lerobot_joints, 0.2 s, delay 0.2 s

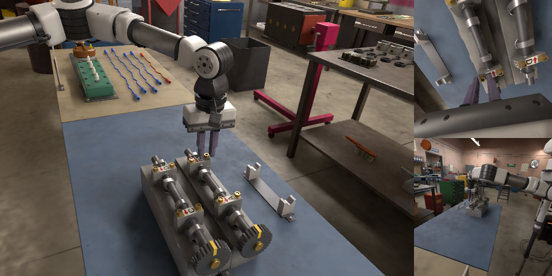R joints -9 100 99 81 78 83 -140, 747 -304 128, 0 0 -100, -94 34 0, 17. Torso joints 629. Base. Camera 357 -744 530, 56 64 -52, 77 -63 6
{"j1.pos": -9.2, "j2.pos": 100.5, "j3.pos": 98.8, "j4.pos": 81.3, "j5.pos": 78.1, "j6.pos": 83.2, "j7.pos": -140.4, "grip.pos": 16, "t1.pos": 628.6, "forward.pos": 0.0, "left.pos": 0.0, "turn_left.pos": 0.0}

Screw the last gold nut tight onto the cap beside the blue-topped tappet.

{"j1.pos": -9.2, "j2.pos": 100.4, "j3.pos": 98.8, "j4.pos": 81.3, "j5.pos": 78.1, "j6.pos": 83.2, "j7.pos": -140.4, "grip.pos": 0, "t1.pos": 628.6, "forward.pos": -0.1, "left.pos": -0.1, "turn_left.pos": 0.0}
